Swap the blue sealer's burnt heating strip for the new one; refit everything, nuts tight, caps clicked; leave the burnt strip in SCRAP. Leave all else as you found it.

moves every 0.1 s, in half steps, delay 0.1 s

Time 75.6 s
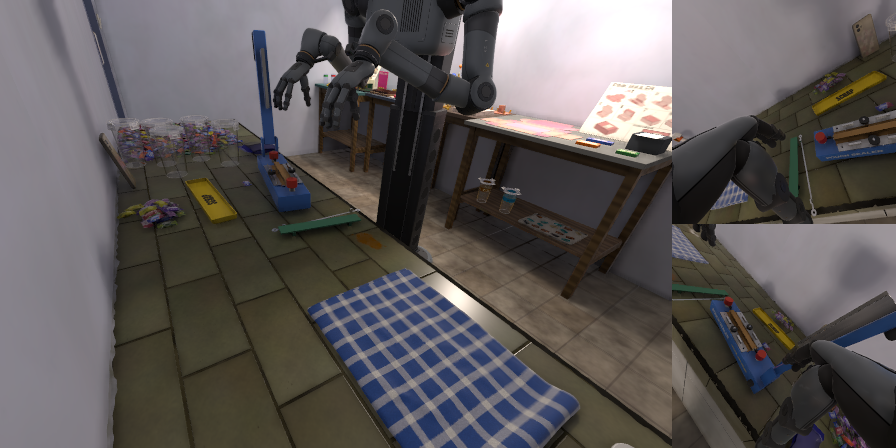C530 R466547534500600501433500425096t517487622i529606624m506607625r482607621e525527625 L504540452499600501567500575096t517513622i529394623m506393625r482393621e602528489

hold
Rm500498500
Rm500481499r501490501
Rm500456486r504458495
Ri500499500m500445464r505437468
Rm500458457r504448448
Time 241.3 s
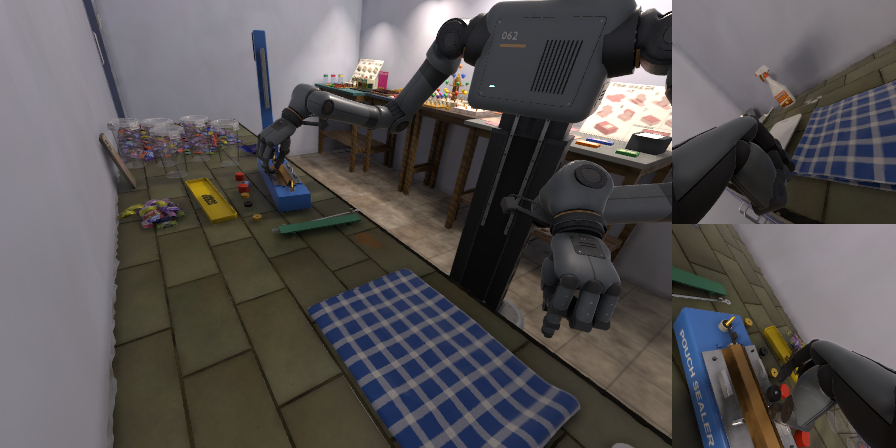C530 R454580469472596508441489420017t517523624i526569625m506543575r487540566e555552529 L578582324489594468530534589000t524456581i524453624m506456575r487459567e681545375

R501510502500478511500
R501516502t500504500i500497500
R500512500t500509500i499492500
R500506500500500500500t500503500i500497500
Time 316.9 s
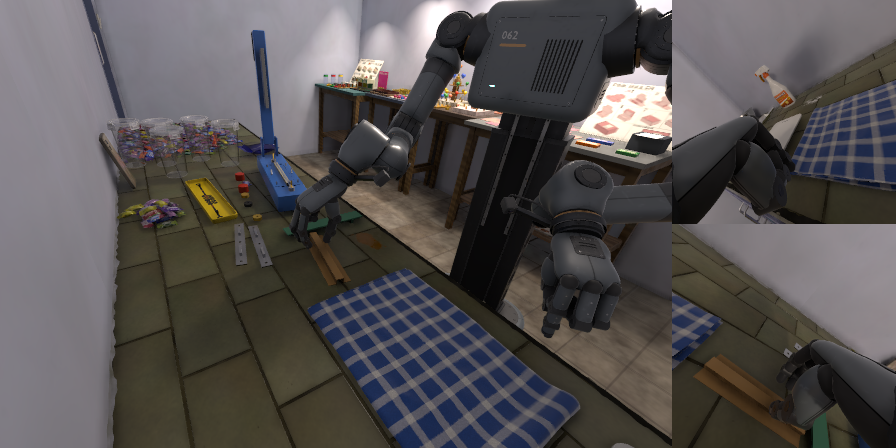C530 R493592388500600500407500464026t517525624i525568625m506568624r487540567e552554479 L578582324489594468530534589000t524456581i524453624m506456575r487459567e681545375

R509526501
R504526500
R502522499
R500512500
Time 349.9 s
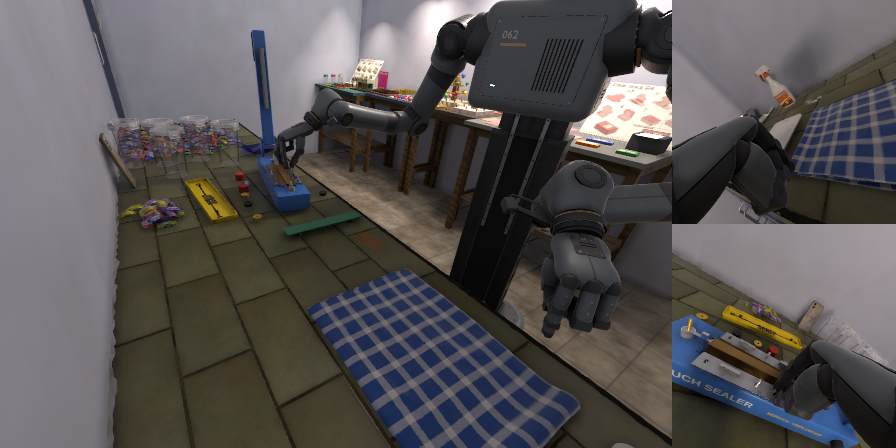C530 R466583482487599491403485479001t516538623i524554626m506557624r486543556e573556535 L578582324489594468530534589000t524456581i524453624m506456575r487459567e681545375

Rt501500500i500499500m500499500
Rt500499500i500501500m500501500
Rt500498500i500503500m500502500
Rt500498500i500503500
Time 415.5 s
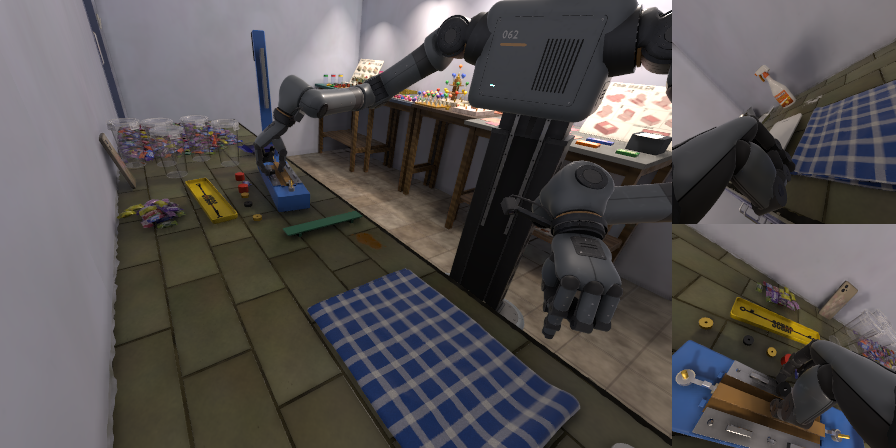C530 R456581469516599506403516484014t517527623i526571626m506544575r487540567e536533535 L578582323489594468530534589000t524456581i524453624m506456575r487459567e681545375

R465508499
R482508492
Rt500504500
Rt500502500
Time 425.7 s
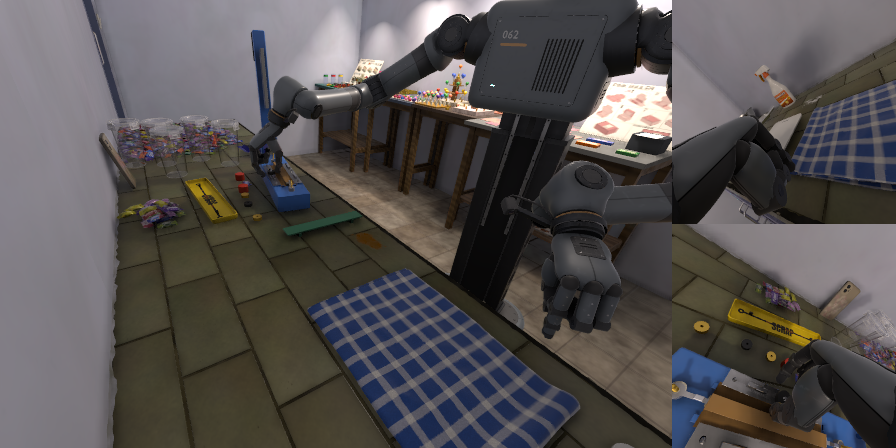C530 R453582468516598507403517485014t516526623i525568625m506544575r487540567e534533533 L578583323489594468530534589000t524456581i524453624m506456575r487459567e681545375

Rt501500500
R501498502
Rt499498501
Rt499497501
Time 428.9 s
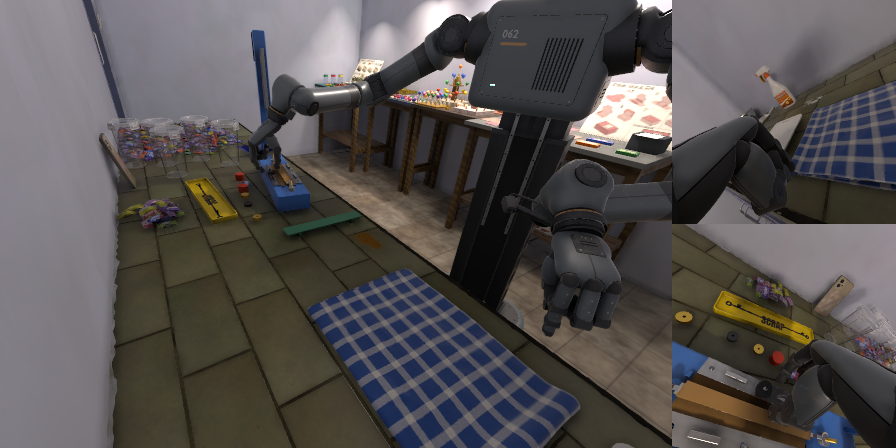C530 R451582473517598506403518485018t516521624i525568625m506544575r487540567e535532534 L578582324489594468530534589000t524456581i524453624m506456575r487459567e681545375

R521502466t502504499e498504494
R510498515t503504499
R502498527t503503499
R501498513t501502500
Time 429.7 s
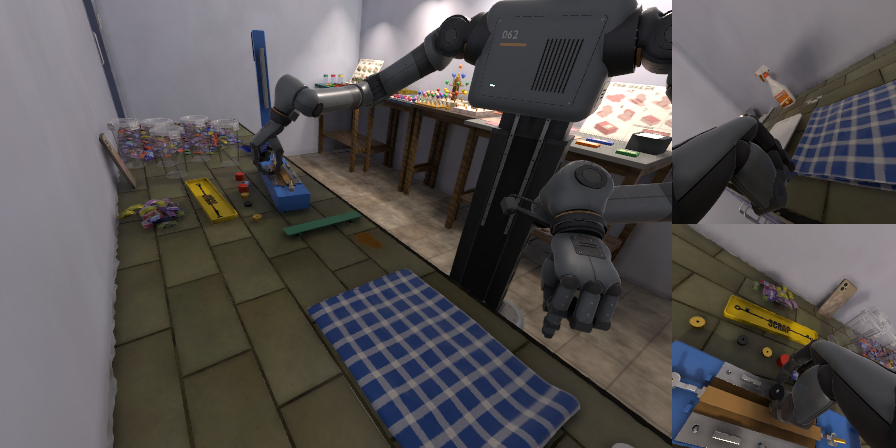C530 R454581469517598507403517485014t517526624i525567625m506544575r487540567e534532534 L578582323489594468530534589000t524456581i524453624m506456575r487459567e681545375

hold
hold
R499500498498486501500t500498500i500502500
R500500500495472504500
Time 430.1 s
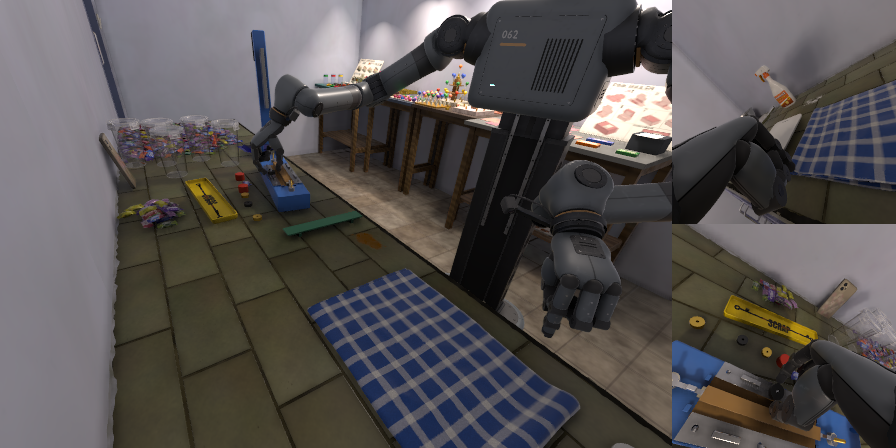C530 R454581469517598507403517484014t517525623i525567625m506544575r487540567e534532534 L578582324489594468530534589000t524456581i524453624m506456575r487459567e681545375

R500498500493456505500t500498500
R500498500491446506500
R500498500490440506500
R500498500490440506500
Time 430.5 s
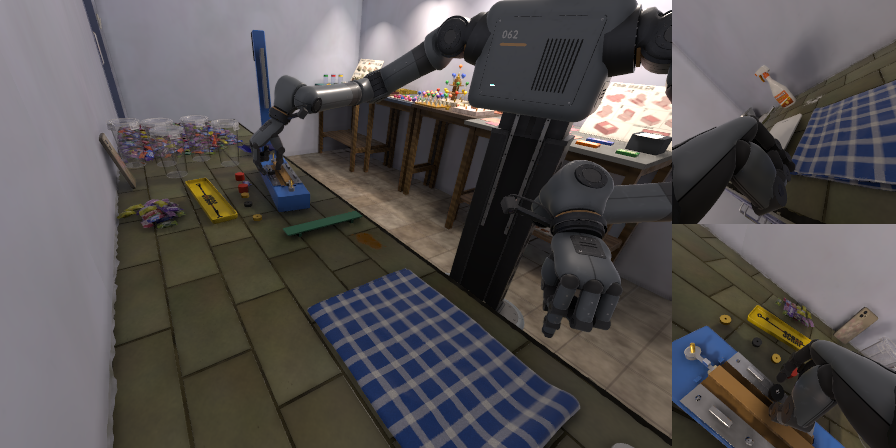C530 R454581469511599507414513451017t517523623i526569625m506544575r487540567e536530538 L578582324489594468530534589000t524456581i524453624m506456575r487459567e681545375

R500498500491440506500
R500498500492440507500
R500498500492440507500
R498500501491442506500
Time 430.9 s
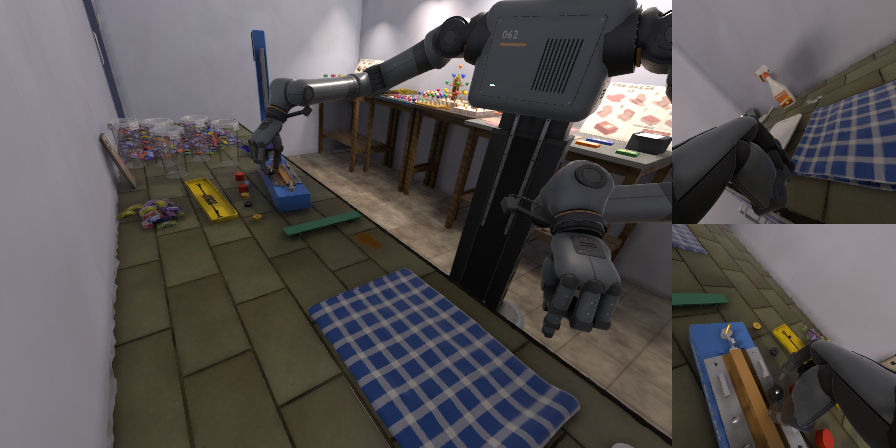C530 R453581469504600504443505418017t517523623i526569625m506544575r487540567e535526541 L578582324489594468530534589000t524456581i524453624m506456575r487459567e681545375

R497500499491450506500
R499502498493462505500
R502510499496478501500
R502516499t500503500i500498500
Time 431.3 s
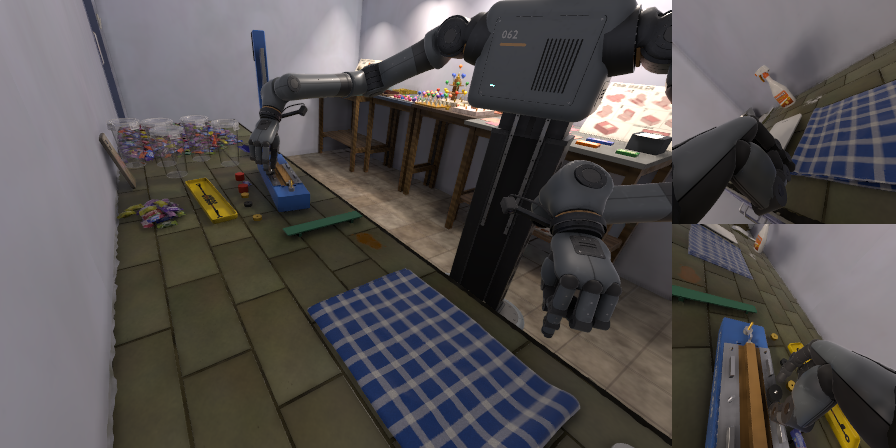C530 R453581468500600499473499404017t517523623i526569625m506544575r487540567e533525538 L578582324489594468530534589000t524456581i524453624m506456575r487459567e681545375

R500512500t500508500i499492500
Rt500504500i500495500
R500508500t500508499i499495499m500500498r500500499
Rt501513496i499490496m500500497r500500497
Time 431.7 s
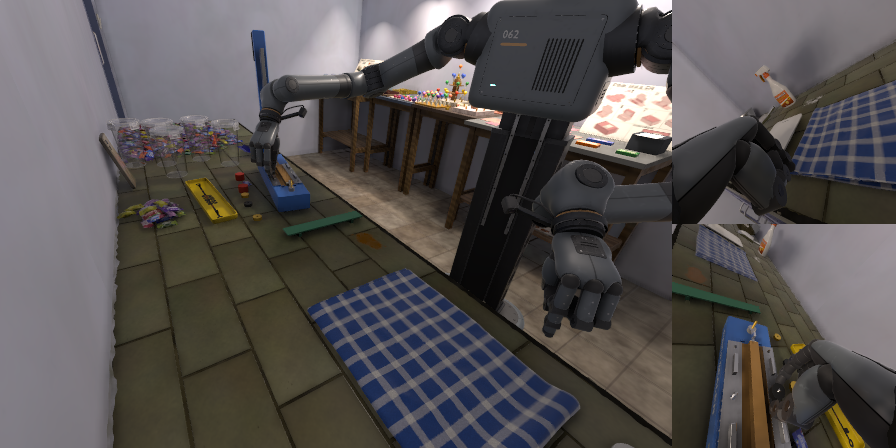C530 R453582468500600499475499403012t517526624i525564625m506544575r487540567e532526537 L578582324489594468530534589000t524456581i524453624m506456575r487459567e681545375

Rt502520494i499483494m500500497
R501508502500504500500i499484494m500500497r500500497
R499506503500522500500m500500497r500500497
R500506504502542499500i499484494m500500497r500500497
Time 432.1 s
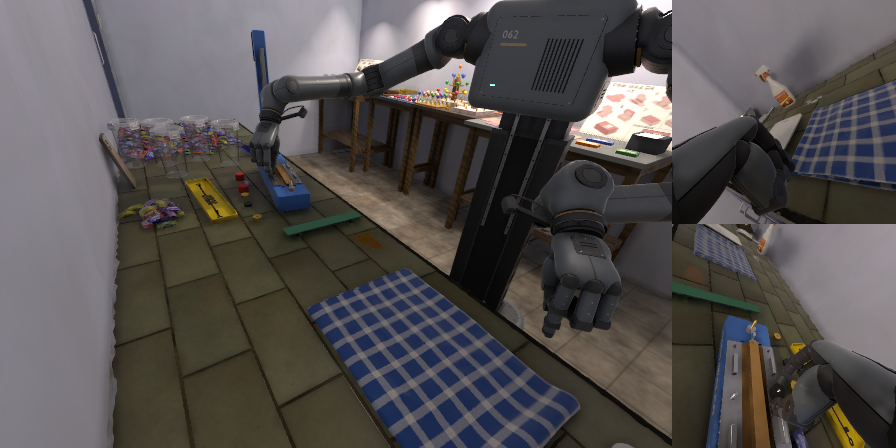C530 R453583468500600499469499405006t516531622i525562624m506544571r487540563e533526538 L578582324489594468530534589000t524456581i524453624m506456575r487459567e681545375

R501506504500550500500m500500497r500500497
R501506504500552500500m500500497r500500497
R501506502500554500500
R499504503500550500500t507515496m500500497r500501497
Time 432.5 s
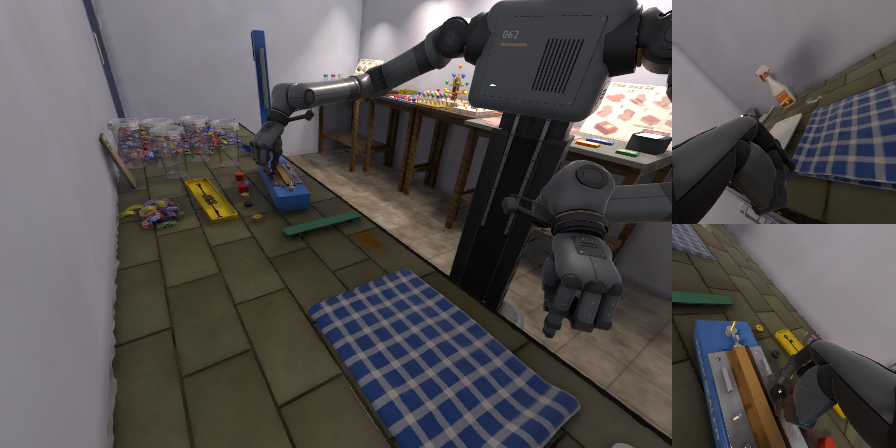C530 R453583468500600499436500423005t512532622i525561624m506544567r487540559e538528543 L579582324489594468530534589000t524456581i524453624m506456575r487459567e681545375

R499504503500532500500
hold
R499504503501504502500t510516496m500501498r500501499
hold
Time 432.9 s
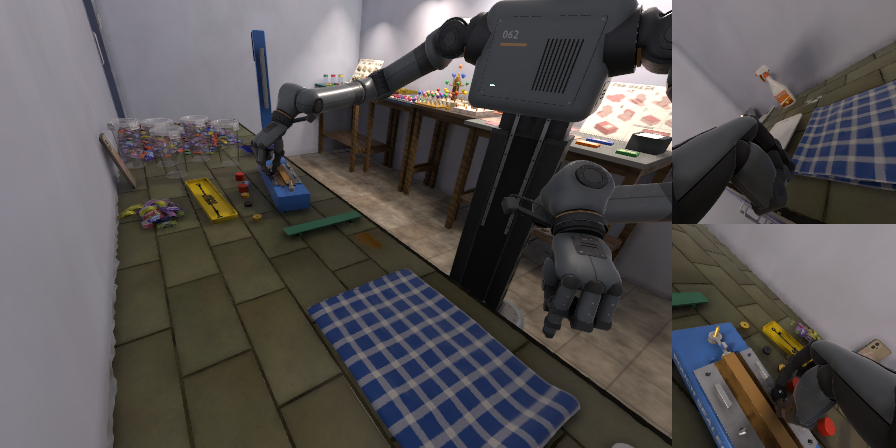C530 R454583468500600499427499432005t512531622i525561624m506545565r487541557e539530543 L578582324489594468530534589000t524456581i524453624m506456575r487459567e681545375

hold
Rt508512497i499489496r500501500
Rt503504499i500496499r500501500
Rt500499500i500501500m500500501r500499500
Rt500499500i500501500r500499500
Rt500498500i500502500
Rt500497500i500502500
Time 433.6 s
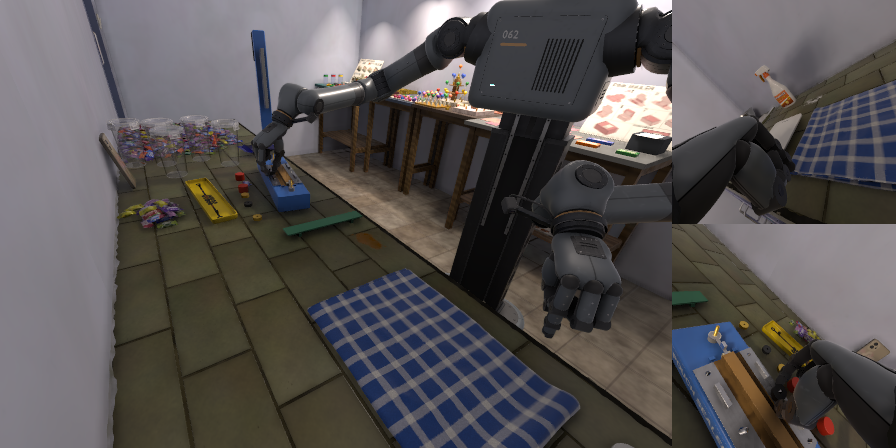C530 R453583468499600499426499432008t511530622i525563624m506545565r487542557e540530543 L578582324489594468530534589000t524456581i524453624m506456575r487459567e681545375

Rt500497500i500502500
Rt500497500
hold
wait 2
R500486500
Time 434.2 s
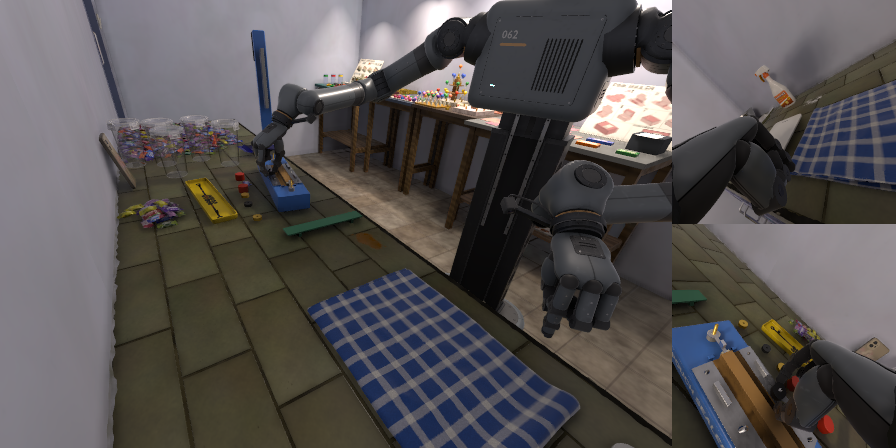C530 R453583469499600499426499433011t512528622i525566624m506545565r487542557e540530543 L578582324489594468531534589000t524456581i524453624m506456575r487459567e681545375

R500470500
R499450498
R498442494499498498500t502498501m500499504r500499504
R491454482500494500500t504498501i500502501m500498507r500499505
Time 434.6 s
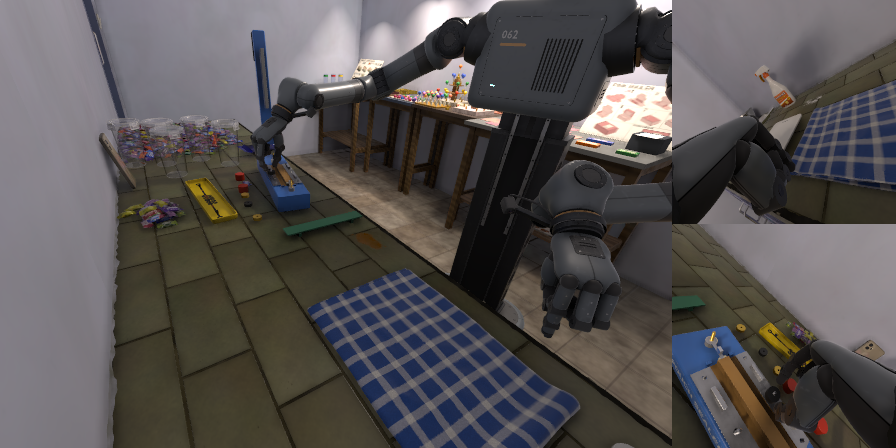C530 R453578469499600499426499433012t511527622i525566624m506545565r487542557e539528544 L578582324489594468531534589000t524456581i524453624m506456575r487459567e681545375

R486476469500488500500t504496501i500504501m500499507r500498506
R480510456500484500500m500500505r500500506
R474538446500480500500t502498500m500500503
R471560434500476500500t501499500i500501500m500500502r500500503
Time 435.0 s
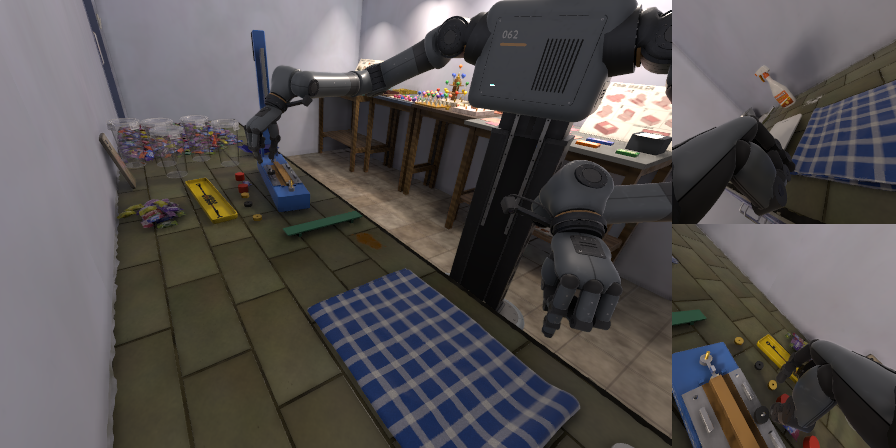C530 R450572463500600499431499427017t515523623i525569625m506544572r487540564e534526540 L578582324489594468530534589000t524456581i524453624m506456575r487459567e681545375

R467568427500474500500i500501500m500500502
R471566432500476500500
R475556443499480503500
R482540460499486503500
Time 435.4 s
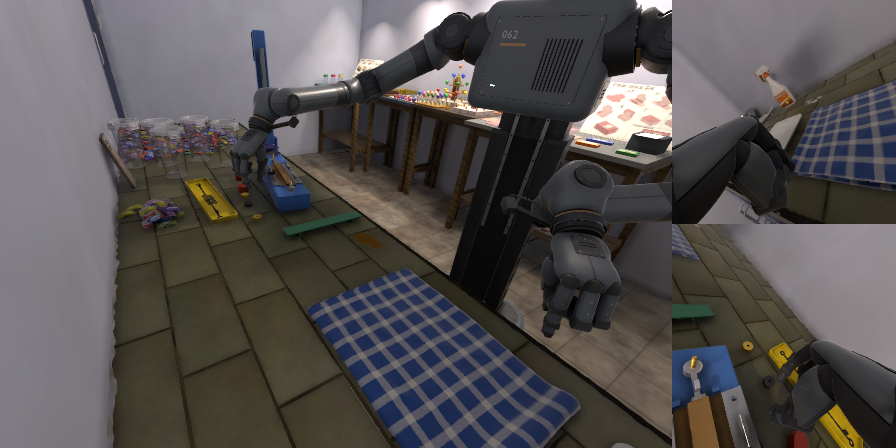C530 R443588447501600499447500415018t516523623i526570625m506544575r487540566e526530518 L578582324489594468530534589000t524456581i524453624m506456575r487459567e681545375

R490526474501492502500
R496512489
hold
R498498501498500501500
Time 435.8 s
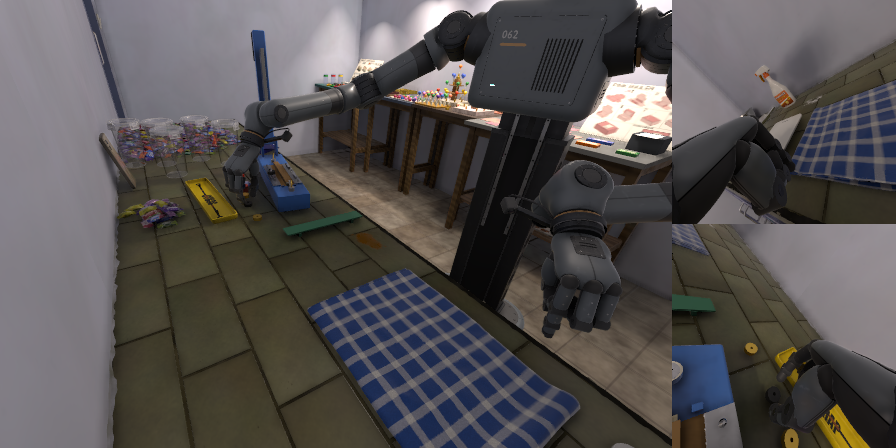C530 R441593442500600500452500412018t516523623i526570625m506544575r487540566e524531513 L578582324489594468530534589000t524456581i524453624m506456575r487459567e681545375

hold
R500500500
hold
hold
hold
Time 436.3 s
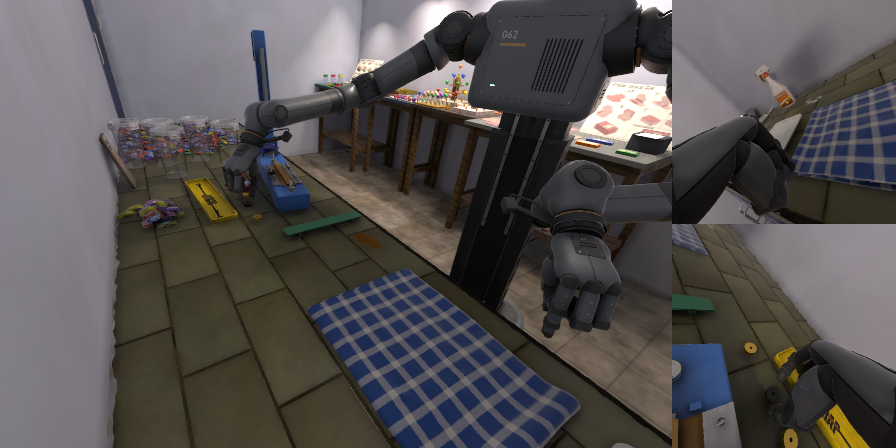C530 R441592442500600499452499412018t516523623i526570625m506544575r487540566e524531513 L578582324489594468530534589000t524456581i524453624m506456575r487459567e681545375

R500508500
R499518498
R499522496
R499518496t501502500i500497500
R499512498t500508500i499492500
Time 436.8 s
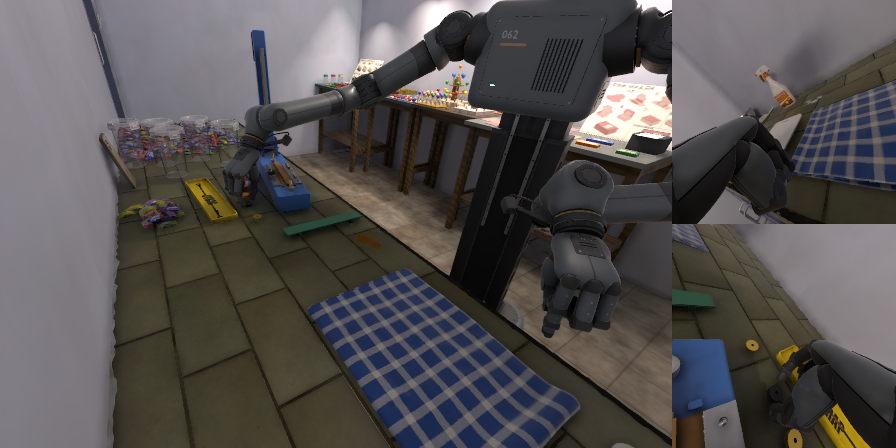C530 R441596442500600499452499412018t516523623i526570625m506544575r487540566e525532510 L578582324489594468530534589000t524456581i524453624m506456575r487459567e681545375

R500506500t500511500i499489500
Rt500502500i500498500
Rt501506499i500494498m500500499r500500499
Rt501510497i499490496m500500497r500500497
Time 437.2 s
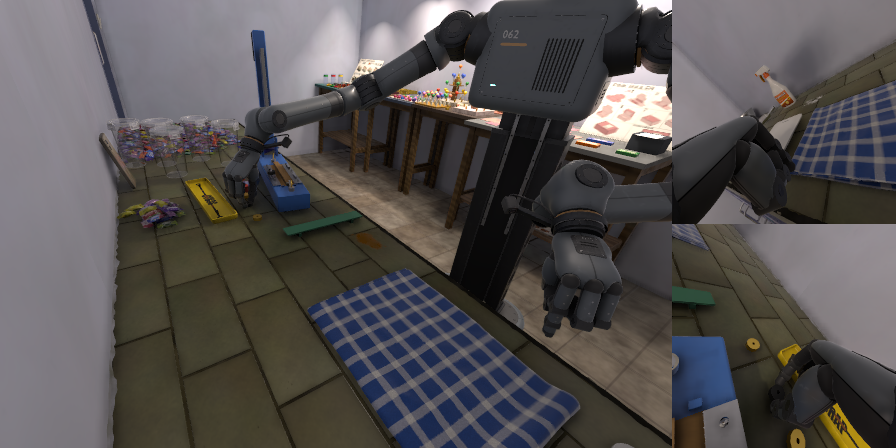C530 R441596442500600499452499412009t516528624i525563625m506544575r487540566e524532510 L578582324489594468530534589000t524456581i524453624m506456575r487459567e681545375

Rt501514497i499488496
Rm500500497r500500497
Rt502513497m500500497r500500497
Rm500500497r500500497
